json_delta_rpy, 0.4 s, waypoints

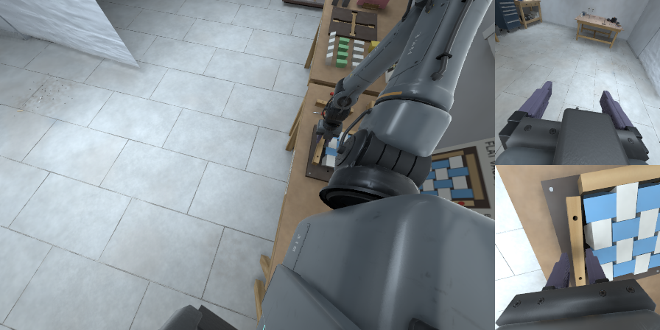R 51 -577 85, -15 -3 -99, -97 -20 15, 32. L 566 425 493, 88 31 -35, 32 -95 -2, 94. Base. Head -62 69. Camera 186 -49 790, 17 -32 -93, -88 -47 0

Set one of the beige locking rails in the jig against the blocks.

{"right": {"position": {"x": 0.3, "y": 3.3, "z": -14.7}, "rotation": {"roll": -2.0, "pitch": 10.7, "yaw": -0.2}}, "left": {"position": {"x": 0.1, "y": 0.1, "z": 0.1}}, "base": {"forward": 0.2, "left": 0.1, "turn_left": 0.0}}
